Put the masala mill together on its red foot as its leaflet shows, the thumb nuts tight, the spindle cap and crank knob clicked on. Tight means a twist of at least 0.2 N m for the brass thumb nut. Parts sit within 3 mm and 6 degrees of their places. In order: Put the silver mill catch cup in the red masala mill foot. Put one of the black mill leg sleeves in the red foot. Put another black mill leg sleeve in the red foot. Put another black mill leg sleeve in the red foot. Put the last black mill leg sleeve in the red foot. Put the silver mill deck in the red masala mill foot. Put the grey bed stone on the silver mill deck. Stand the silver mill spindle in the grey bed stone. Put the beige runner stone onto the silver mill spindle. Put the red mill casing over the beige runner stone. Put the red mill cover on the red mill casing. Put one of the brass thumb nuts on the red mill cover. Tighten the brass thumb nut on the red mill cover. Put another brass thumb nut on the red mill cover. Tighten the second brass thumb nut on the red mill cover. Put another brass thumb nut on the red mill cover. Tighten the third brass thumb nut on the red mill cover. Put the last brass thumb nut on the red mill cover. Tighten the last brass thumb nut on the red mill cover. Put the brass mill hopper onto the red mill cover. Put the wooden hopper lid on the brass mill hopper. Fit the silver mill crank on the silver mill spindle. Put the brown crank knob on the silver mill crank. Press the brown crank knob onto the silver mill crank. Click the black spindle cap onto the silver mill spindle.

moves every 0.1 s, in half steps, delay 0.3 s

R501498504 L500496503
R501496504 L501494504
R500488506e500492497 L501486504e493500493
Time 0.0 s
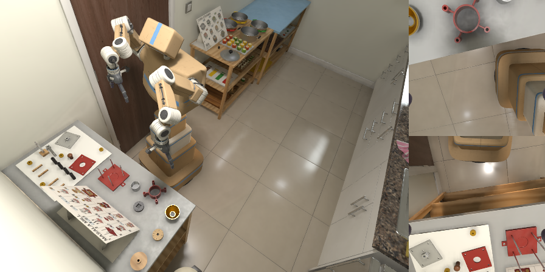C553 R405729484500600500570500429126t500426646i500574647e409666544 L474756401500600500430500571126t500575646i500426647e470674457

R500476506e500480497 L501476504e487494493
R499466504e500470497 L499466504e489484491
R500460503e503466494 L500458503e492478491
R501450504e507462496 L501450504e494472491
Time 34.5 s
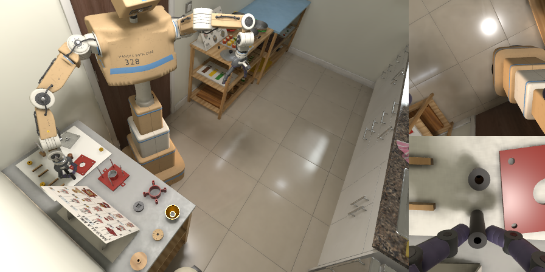C553 R342812399500600500557500582014t500485646i500515646e338698434 L564702503500600500414500449126t500575646i500426647e511628509

R552438508t500505498i500493498
R571436509t500506498i500492497
R579436509i500491497
R581436508t500507497i500489496
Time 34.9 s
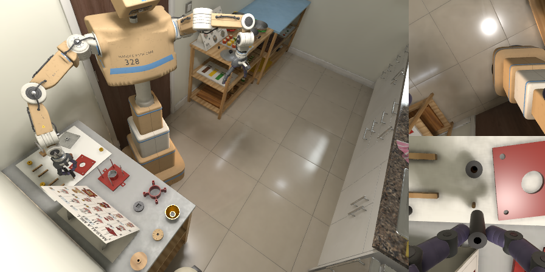C553 R345802399500600499557500582014t500485646i500516646e333690434 L564702503500600500414500449126t500575646i500426647e511628509

R579438509t500508497i500488496
R578438508i500488495
R575444508i500487495
R568456509
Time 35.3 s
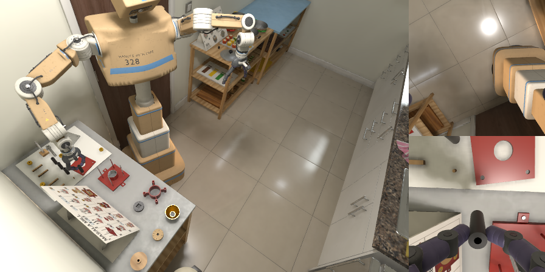C553 R361789400500600499557501582013t500486646i500515646e333683432 L564703503500600500414500449126t500575646i500426647e511628509

R552478508
R537496506t500505498i500492497
R518504504t500503499i500495499
R506504503
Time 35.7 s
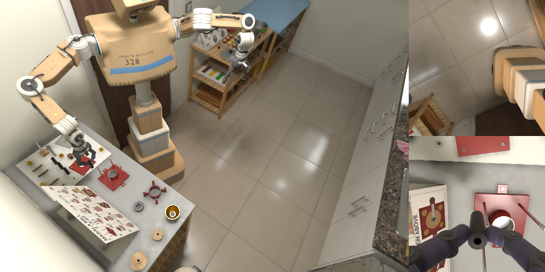C553 R377777401500600499557500582012t500486646i500515646e339679428 L564702503500600500414500450126t500575646i500426647e511628509

hold
Ri500494498
hold
hold
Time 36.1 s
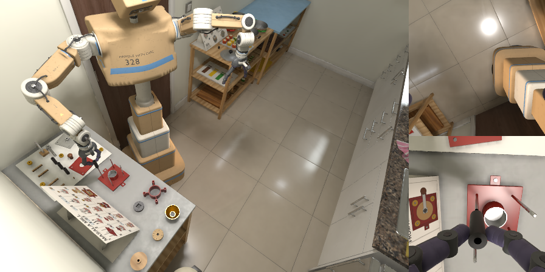C553 R382778402500600500557500582014t500485646i500515647e343680427 L564702503500600500414500449126t500575646i500426647e511628509

R500498503501500499500
R497502503503500497500
R497504503503500497500
R497506503
R500506503
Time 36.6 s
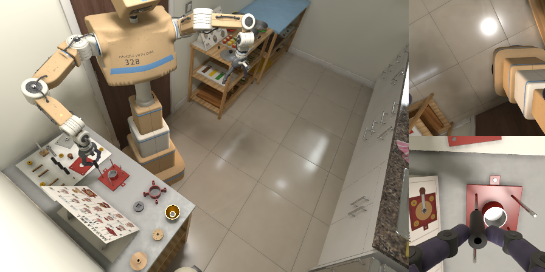C553 R382778401501600501557499582014t500485646i500515647e343680427 L564702503500600500414500449126t500575646i500426647e511628509

R501508504
R501504504
R500500503
hold
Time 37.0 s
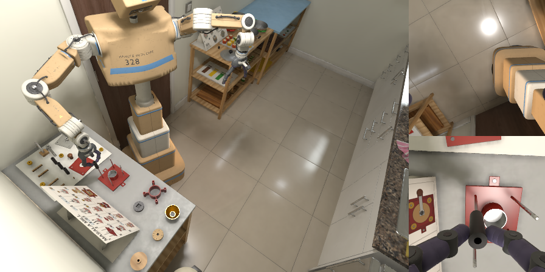C553 R382781401502600502557497582014t500485646i500515647e343681427 L564702503500600500414500449126t500575646i500426647e511628509

hold
hold
R500516503
R500538503e520516497
R501550504
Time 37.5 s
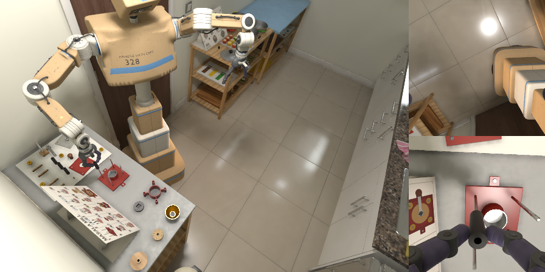C553 R382781401502600502557497582014t500485646i500515647e343682427 L564702503500600500414500449126t500575646i500426647e511628509

R501556504t500505498i500493497
R500560503i500491497
R500558503t500506498
R500558503t500507497i500489496
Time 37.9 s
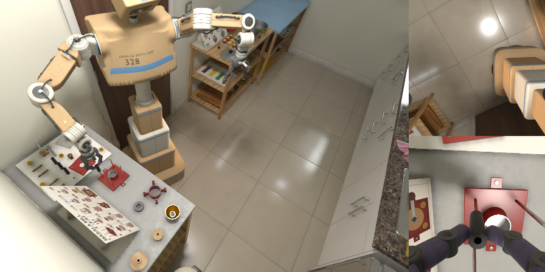C553 R382791402501600502557497582014t500485646i500515647e346685426 L564702503500600500414500449126t500575646i500426647e511628509

R500556503t500508497i500488495
R500548503
R500534503t500508497i500488495
R500516503
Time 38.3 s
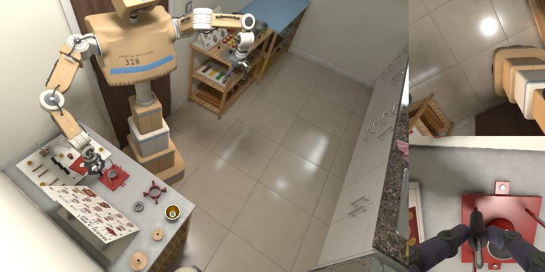C553 R382805401502600503557497582013t500486646i500515646e353694427 L564702503500600500414500449126t500575646i500426647e511628509

R500502503499500499500t500507497i500490496
Rt500504499i500494498
Rt500503499i500495498
Ri500496499
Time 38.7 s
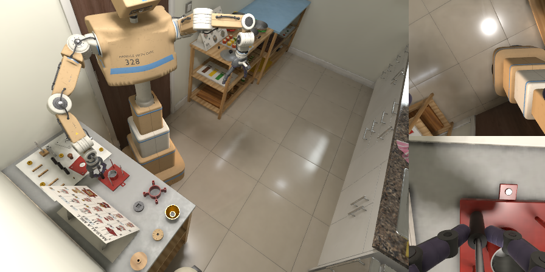C553 R382812401502600502557497582012t500486646i500514646e357700429 L564702503500600500414500449126t500575646i500426647e511628509

Rt500501500i500498500
Rt500499500i500501500
Rt500497500i500502500
Rt500495499i500504499
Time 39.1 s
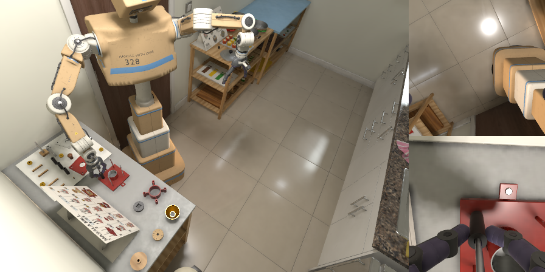C553 R382812401502600502557497582014t500485646i500515646e357700429 L564702503500600500414500449126t500575646i500426647e511628509

Rt500492500i500508500
Ri500506500
hold
hold
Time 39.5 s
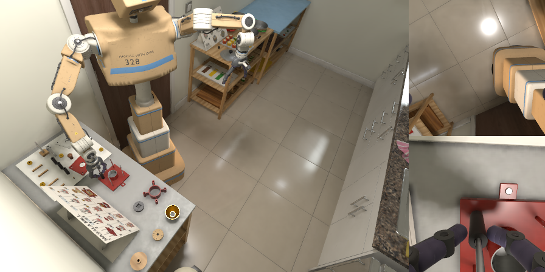C553 R382812401502600502557497582021t500481646i500518646e357700429 L564702503500600500414500449126t500575646i500426647e511628509

Ri500501500
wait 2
R499472504
R499446504
R499424504499500501500
R499412504
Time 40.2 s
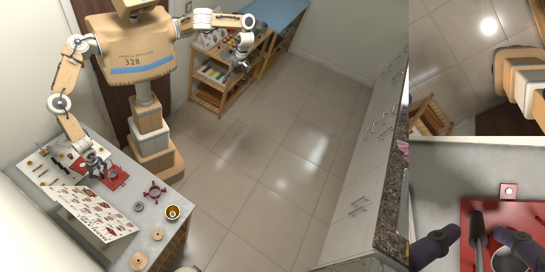C553 R382812401502600502557497582031t500476646i500524646e357700429 L564702503500600500414500449126t500575646i500426647e511628509

R490422504
R474442505
R453466506e466472505
R431484509501500501500
